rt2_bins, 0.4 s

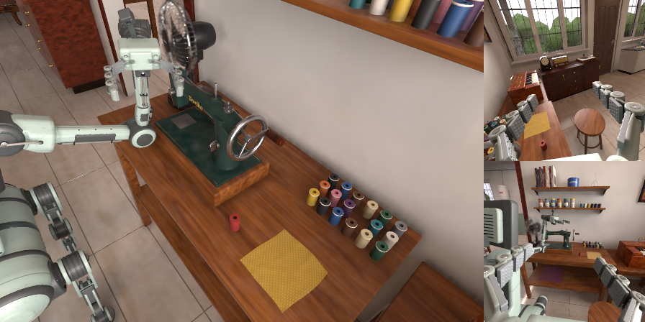R 422 -105 428, -12 99 -7, 97 10 -20, 116. L 374 486 392, 93 -35 -14, -34 -94 8, 106. Camera 848 309 682, -53 48 -70, 64 77 5

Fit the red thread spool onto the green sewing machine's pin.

0 128 128 128 128 128 128 0 146 134 94 118 174 159 41
